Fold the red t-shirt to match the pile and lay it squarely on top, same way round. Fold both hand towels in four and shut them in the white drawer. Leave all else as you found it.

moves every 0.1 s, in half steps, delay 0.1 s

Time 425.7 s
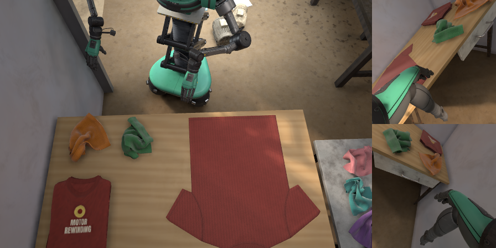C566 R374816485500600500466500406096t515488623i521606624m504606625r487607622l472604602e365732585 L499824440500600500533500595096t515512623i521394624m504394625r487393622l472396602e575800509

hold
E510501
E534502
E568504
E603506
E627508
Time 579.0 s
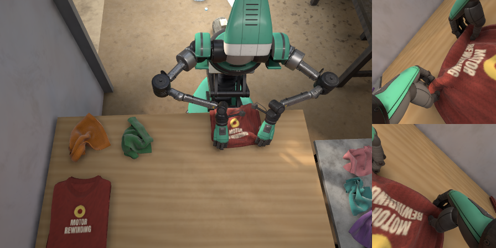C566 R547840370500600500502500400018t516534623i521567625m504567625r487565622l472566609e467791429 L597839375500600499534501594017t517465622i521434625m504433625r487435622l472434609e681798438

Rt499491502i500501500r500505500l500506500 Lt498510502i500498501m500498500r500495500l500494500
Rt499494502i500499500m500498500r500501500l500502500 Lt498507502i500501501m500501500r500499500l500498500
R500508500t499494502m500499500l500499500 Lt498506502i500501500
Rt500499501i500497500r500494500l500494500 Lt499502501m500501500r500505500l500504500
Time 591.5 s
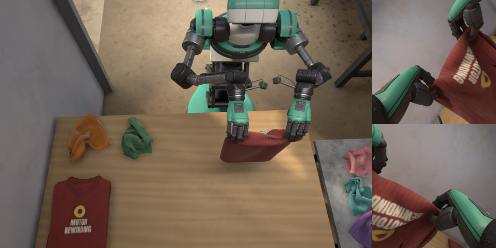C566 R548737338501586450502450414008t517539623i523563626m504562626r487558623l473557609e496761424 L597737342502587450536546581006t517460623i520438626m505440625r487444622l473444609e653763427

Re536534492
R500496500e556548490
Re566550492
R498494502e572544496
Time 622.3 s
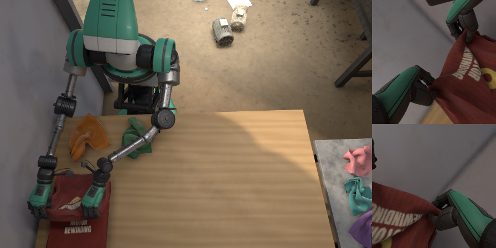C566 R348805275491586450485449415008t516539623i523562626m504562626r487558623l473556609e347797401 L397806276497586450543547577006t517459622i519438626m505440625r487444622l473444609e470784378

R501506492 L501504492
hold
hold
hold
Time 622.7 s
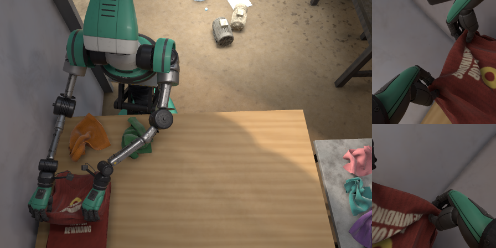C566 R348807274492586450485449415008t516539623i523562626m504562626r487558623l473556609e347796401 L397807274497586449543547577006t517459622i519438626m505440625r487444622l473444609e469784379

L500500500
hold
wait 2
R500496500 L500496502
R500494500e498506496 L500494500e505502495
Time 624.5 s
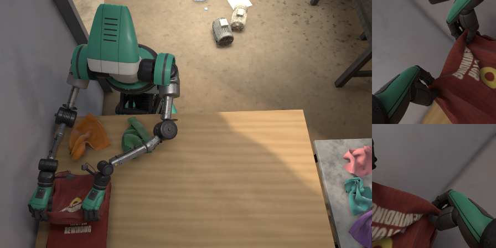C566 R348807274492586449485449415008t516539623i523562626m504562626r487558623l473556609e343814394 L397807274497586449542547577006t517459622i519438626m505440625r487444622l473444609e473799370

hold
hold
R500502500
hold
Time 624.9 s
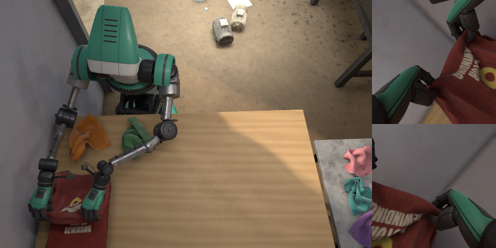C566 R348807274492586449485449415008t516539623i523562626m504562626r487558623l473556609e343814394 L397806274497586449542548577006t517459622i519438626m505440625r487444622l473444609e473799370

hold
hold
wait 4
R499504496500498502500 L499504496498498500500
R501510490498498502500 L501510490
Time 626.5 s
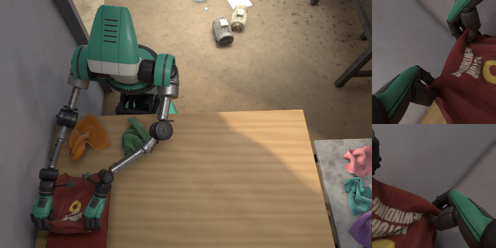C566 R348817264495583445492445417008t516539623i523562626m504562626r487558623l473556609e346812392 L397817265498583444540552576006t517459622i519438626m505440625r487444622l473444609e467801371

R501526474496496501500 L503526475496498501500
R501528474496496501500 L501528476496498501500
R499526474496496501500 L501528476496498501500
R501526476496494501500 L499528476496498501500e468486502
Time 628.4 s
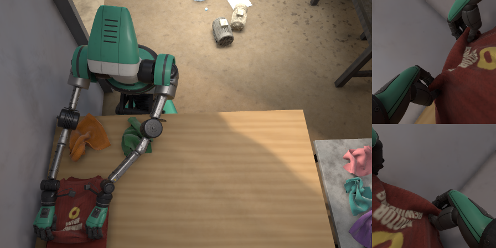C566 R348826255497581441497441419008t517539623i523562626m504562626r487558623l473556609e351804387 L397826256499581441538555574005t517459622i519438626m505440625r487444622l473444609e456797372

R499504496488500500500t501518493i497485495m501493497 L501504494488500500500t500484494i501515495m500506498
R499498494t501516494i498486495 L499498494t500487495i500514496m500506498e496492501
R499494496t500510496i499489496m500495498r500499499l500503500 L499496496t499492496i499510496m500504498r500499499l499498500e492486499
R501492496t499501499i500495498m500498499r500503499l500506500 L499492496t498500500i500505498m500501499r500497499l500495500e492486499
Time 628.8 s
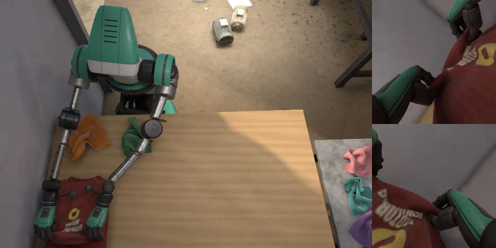C566 R348827254497577436497436423009t516538623i521562626m504562626r487557623l473556609e352804387 L397827255500577436538559571006t518460623i521438626m504440626r487444622l473444609e456797372

R502494498t499489501i500505499m500506500r500507499l500509500 Lt497511501i500496499m500494499r500493499l499488500e492490501
R501494496t499494501i500501500m500501500 L499494496t497507501i500499500m500497500l500493500
R500492498t499490501i500507500m500506500r500509500l500508500 L499492496t498512501i500494500m500493500r500491500l500492500
R500494498t500495500i500502500m500502499r500504500l500505500 L500494498t498508501i500497500m500498501r500496500l501497500
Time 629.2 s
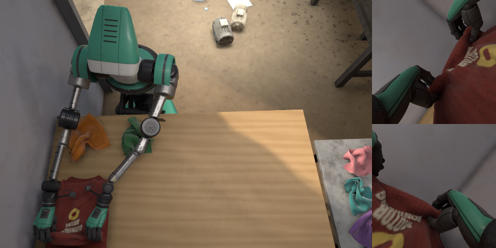C566 R348825253497577436497436423021t515529624i521565626m504565626r487564622l473565609e353802386 L397826254500577436538560571018t515469624i521436626m504436625r487437621l472434609e454795373

R498494498t500492500i500507500m500507500r500507500l500508500 L498494498t499512500i500493500m500493500r500492500l500493500
R500492498t500499500i500501500m500501500r500501500l500502500 L500494498t499506500i500499500m500499500r500498500l500498500
R500492498t500496500i500506500m500506500r500506500l500506500 L500490498t500510499i500495500m500494500r500494500l500494500
R500486498t500492500i500510500m500510500r500510500l500509500 L500486498t501514499i500490500m500490500r500490500l500490500
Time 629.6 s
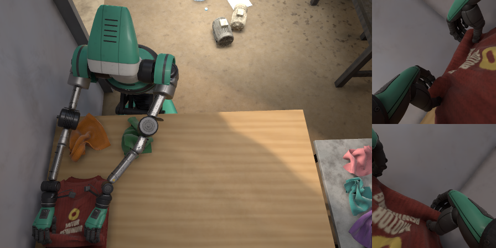C566 R348825253497577436497436423032t515523624i521570625m504570625r487570622l473572609e353800386 L397825254500577436538559571033t514479624i521431626m504431625r487430621l472428610e452794373

R502480504t500488500i500512500m500512500r500512500l500510500 L500478502t501518499i500487500m500487500r500488500l501489500
R503476508t500491500m500508500r500509500l500507500 L501476508t501515499r500491500e536494485
R502474512i500504500r500504500l500505500 L504474512l500496500
R504474514 L504476514t500497501
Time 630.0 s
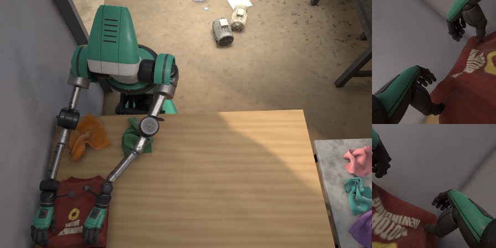C566 R348821253497577436497436423056t515511625i521582625m504582625r487583622l473584610e351802387 L397821254500576436538560571065t515498623i521418626m504418625r487417621l473416610e457793371

R504472516 L504472514t500492501
R504474516 L502472516t500492501
R504474516 L502472516
R504476514 L504476514t500498500
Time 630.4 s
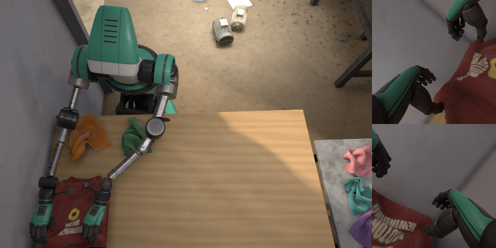C566 R349816256497577436496436423057t515511624i521583626m504583625r487583622l473586610e349806388 L398816257500576436538560571059t515491624i521417626m504417625r487417621l472415610e464792370

R502480512 L504480512
R501486510 L503486510
R501492506 L501492506
hold
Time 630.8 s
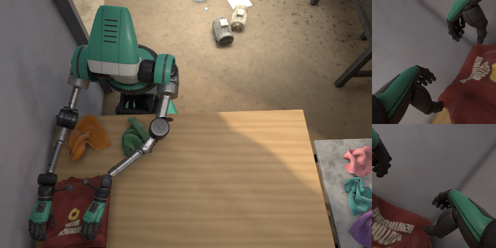C566 R349812258497577436496436423057t515511624i521583626m504583625r487583622l473586610e348808389 L398812259500577436538560571057t515490624i521417626m504417625r487417621l472415610e467792369

hold
R502496500 L500496500
R502484502498500500500e502486502 L500482502e493498505
R501464504e509464505 L500462502498500500500e484492516
R501442504e517436506 L501444504e471476526
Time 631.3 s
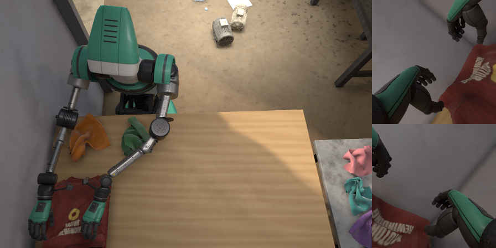C566 R350810258497576436496436424057t515511624i521583626m504583625r487583622l473586610e348805390 L398810259500577436538559571057t515490624i521417626m504417625r487417621l472415610e466791370

R501434504498500500500e521420505 L501436504498500500500e465462529
R500438502e521416505 L502438502e463452529
R500452500e519420506 L502452500e463446527
R498458498e519416506 L500458498e461440527
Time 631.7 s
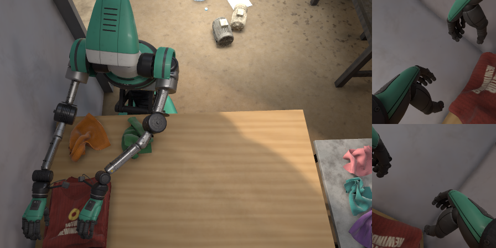C566 R350797258497576435497435424057t515511624i521583626m504583625r487583622l473586610e352789391 L398797260499576435538560570057t515490624i521417626m504417625r487417621l472415610e459782376

R498462498e521412505 L499460496498498500500e455430528
R498458498e525396503 L498452500e457422528
R501454504e532366500 L501442506496500501500e467422526
R501440508498500500500e535352504 L501432510e461406529
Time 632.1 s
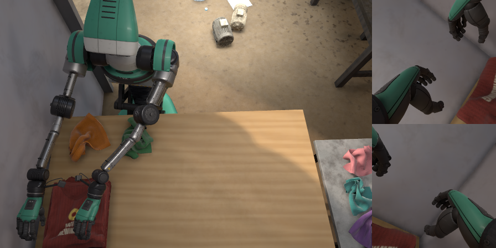C566 R349790258498576435497435424057t515511624i521583626m504583625r487583622l473586610e357768391 L398789259500576435538561570057t515490624i521417626m504417625r487417621l472415610e451767381

R503446510496500502500e519402510 L501444510496500501500e467416526
R501472508e505464507 L501468508e480452517
hold
hold
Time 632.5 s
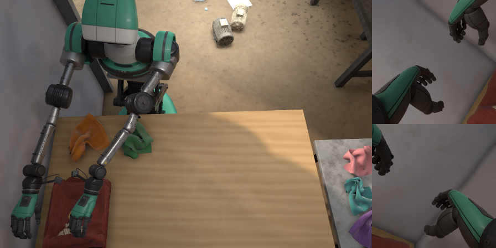C566 R350781260497575434497434425057t515511624i521583626m504583625r487583622l473586610e359756393 L398779261499574433538562568057t515490624i521417626m504417625r487417621l472415610e447756385

hold
L500492500
hold
R497494504502500498500e488526502 L499496506502500500500e517518492
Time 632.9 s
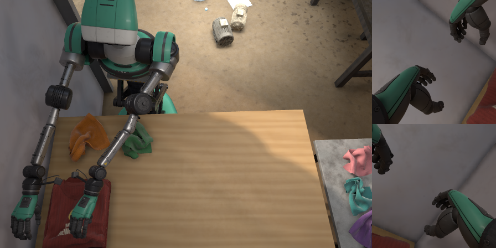C566 R350782259497575434497434425057t515511624i521583626m504583625r487583622l473586610e359756392 L398780260499574433538562569057t515490624i521417626m504417625r487417621l472415610e447756385

R499502510504502498500e469572510 L500504512506502501500e546546484
R504514518508502499500e462586515 L502512518508502501500e558556482
R512520529512502498500 L502516528510502503500e559548486
R510524547518504498500 L498524547519502504500e558544493
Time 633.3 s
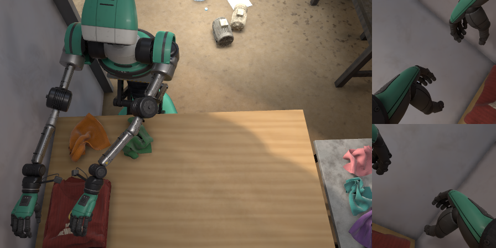C566 R350783261497577437496437423057t515511624i521583626m504583625r487583622l473586610e353769395 L398781263499577436538560571057t515490624i521417626m504417625r487417621l472415610e456765382

R508530561524508497500 L498532563525504503500
R508532565526510497500 L499538569529506502500
R508532563528508496500 L499538567531506504500
R508536561530508496500 L498538565533506506500
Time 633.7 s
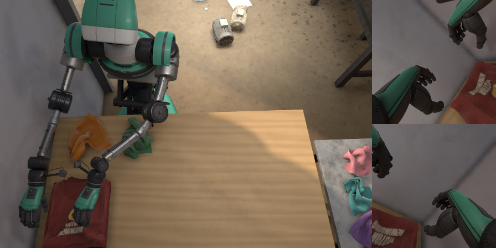C566 R351789273495586449490449414057t515511624i521583626m504583625r487583622l473586610e348782400 L398789275495586449538548579057t515490624i521417626m504417625r487417621l472415610e466774381

R506536562532508496500 L498536563533506506500
R506534560532510496500 L500536561533506506500
R503532558532508496500 L499534559534504502500
R503532554533506494500 L497532557534502496500
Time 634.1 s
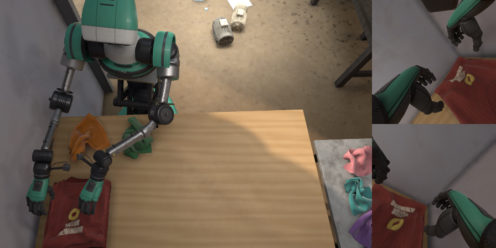C566 R353797286495595469483468407057t515511624i521583626m504583625r487583622l473586610e347787403 L397797288490595470540532586057t515490624i521417626m504417625r487417621l472415610e470780382

R501530554533506494500 L495532555533502492500
R499532555535506493500 L493530555533502488500
R499530553535506493500 L495530553532500486500
R498528549535506491500 L496526549530500486500
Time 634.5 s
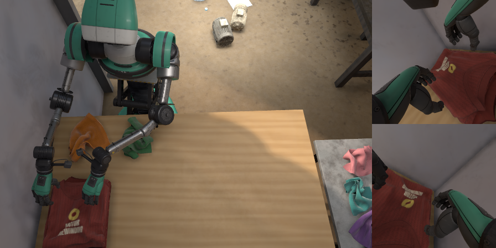C566 R353804298498600491478491403057t515511624i521583626m504583625r487583622l473586610e346788404 L397804300496600492542509591057t515490624i521417626m504417625r487417621l472415610e468779383

R499528540533506492500 L497526543530500486500
R498528533533506492500 L496526535530500486500
R499532526529504494500 L496532533526500486500
R499542522520502495500 L496544535517500492500
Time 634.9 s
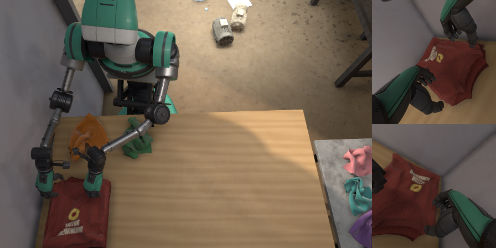C566 R353809307504599514474514405057t515511624i521583626m504583625r487583622l473586610e347786402 L396809309506599513541486590057t515490624i521417626m504417625r487417621l472415610e462777383

R500552518 L500552532509500495500
R500548512502500500500 L501548522
R501532506 L500532512
R500514502 L499516506
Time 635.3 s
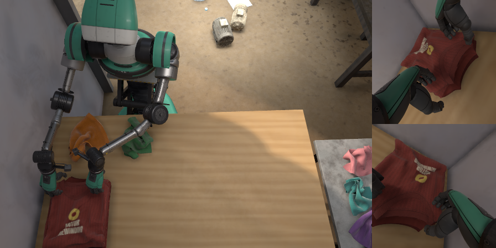C566 R353819310506598520474521406057t515511624i521583626m504583625r487583622l473586610e347790404 L396819315509598519540479589057t515490624i521417626m504417625r487417621l472415610e463782385

L500504502
hold
hold
R500504500 L500502500
R500508500 L500506500
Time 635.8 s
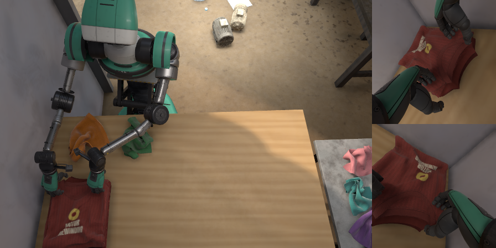C566 R353820310506598520474520406057t515511624i521583626m504583625r487583622l473586610e347790404 L396820315509598519540479589057t515490624i521417626m504417625r487417621l472415610e463782385

R500514500 L500512500
R502516500 L500516500
R502518500 L500520500500502502500
R500518500 L500520498
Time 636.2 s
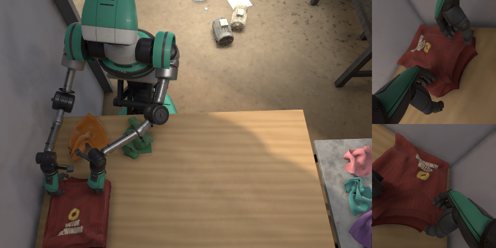C566 R353823310506598520474521406057t515511624i521583626m504583625r487583622l473586610e347791405 L396823315509598519541479589057t515490624i521417626m504417625r487417621l472415610e463784385

R500518498 L502518498
R500520498 L500516500
R500516500502500500500 L500514500
R500512500 L500512500
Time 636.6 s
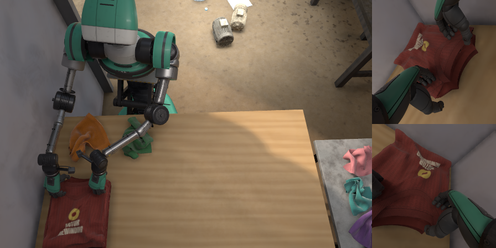C566 R353827310506598520474521406057t515511624i521583626m504583625r487583622l473586610e348792405 L396827315508598519541479589057t515490624i521417626m504417625r487417621l472415610e463785386

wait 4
Lr501500500
hold
hold
hold
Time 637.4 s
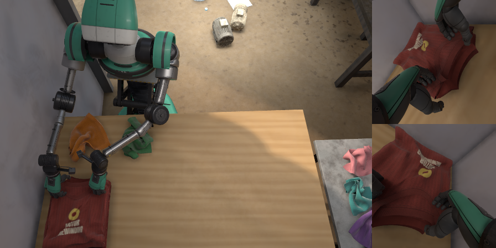C566 R353828310506598521474521406057t515511624i521583626m504583625r487583622l473586610e348792405 L396827315508598518541480589057t515490624i521417625m504417625r488417621l472415610e463785386

hold
R500502502 L502502502502498500500r499499501
R501504504498500500500
R499504508 L501502508502498498500
R500502512e487508510 L502502512
R500500514 L500502516r500501500
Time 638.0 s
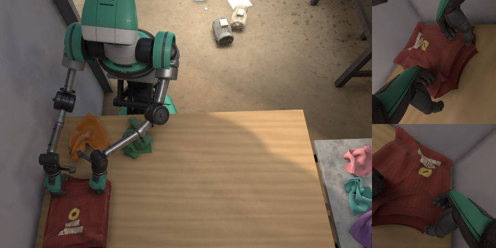C566 R353828312505598520474520406057t515511624i521583626m504583625r487583622l473586610e347794407 L396827316508598519540479589058t515490624i521417625m504417625r487416622l472415610e464786386

R500500516 L502502516r500501499e512504498
R500500516 L500502516
R500500516 L502500514
R500500516 L500500516
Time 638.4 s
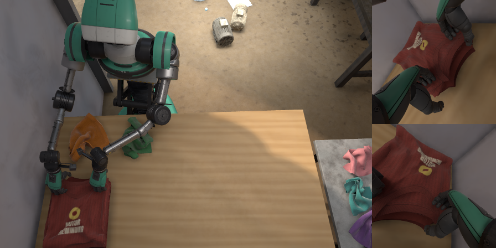C566 R353829314505598519474520406057t515511624i521583626m504583625r487583622l473586610e345796409 L396827318509598519540479589058t515490624i521416625m504417625r487417621l472415610e466787386

R500500514 L500500516
R500498512 L500500512i501502499
R499500510 L499500508
hold
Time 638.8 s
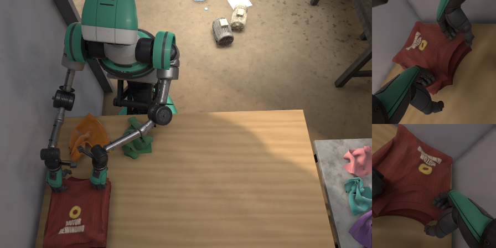C566 R353828317505598519474520406057t515511624i521583626m504583625r487583622l473586610e344798411 L396827321509598519540479589057t515490624i522418625m504417625r487417621l472415610e467788387

hold
L500500502i500500501
Lm499501500
Li499500501
hold
Lm500501500
hold
R500494500 L502494500
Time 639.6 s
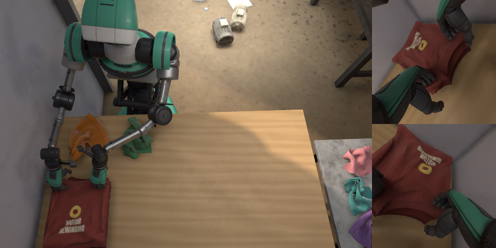C566 R353829317505598520474520406057t515511624i521583626m504583625r487583622l473586610e344798411 L396827321509598519540479589057t515490624i521417626m503417625r487417621l472415610e467788387

R500482500 L502482500m501501500
R502466498 L502464498500502500500
R502446498498500500500 L504448498496504502500
R507436495494498501500 L516440496492506503500
